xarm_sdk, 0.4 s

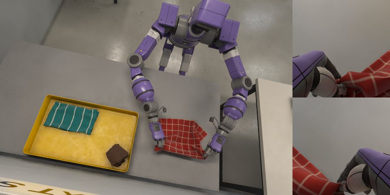R 802 -68 894, 58 27 -77, 70 32 64, 0, tips 8 49 123, 17 58 125, 6 47 66, -10 43 56. L 795 193 894, 60 -23 -77, -71 28 -64, 0, tips 16 -47 123, 16 -62 125, 7 -45 63, -10 -43 56. Base. Camera 939 -240 1882, -38 4 -93, -20 97 12
right.set_servo_cartesian([802.2, -67.7, 894.3, 140.0, -0.2, 115.0])
right.set_gripper_position(0)
right.move_thumb(8.0, 49.1, 122.9)
right.move_index(16.8, 57.9, 124.8)
right.move_middle(5.9, 47.2, 65.8)
right.move_ring(-10.0, 42.9, 56.0)
left.set_servo_cartesian([794.8, 192.5, 893.8, -140.0, -0.2, -111.2])
left.set_gripper_position(0)
left.move_thumb(15.8, -47.1, 123.0)
left.move_index(16.0, -62.2, 124.9)
left.move_middle(6.6, -45.3, 62.6)
left.move_ring(-9.9, -42.8, 56.1)
base.move(0.0, 0.0, 0.0)

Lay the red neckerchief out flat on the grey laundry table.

right.set_servo_cartesian([832.8, -67.3, 863.3, 135.2, 0.3, 112.0])
right.move_thumb(17.7, 70.9, 113.3)
right.move_index(20.3, 36.6, 115.4)
right.move_middle(6.0, 46.6, 65.1)
left.set_servo_cartesian([825.9, 193.8, 862.6, -135.2, 0.0, -108.1])
left.move_thumb(17.7, -66.0, 113.7)
left.move_index(18.7, -41.2, 116.7)
left.move_ring(-9.9, -42.3, 56.2)
base.move(0.0, -0.2, 0.0)
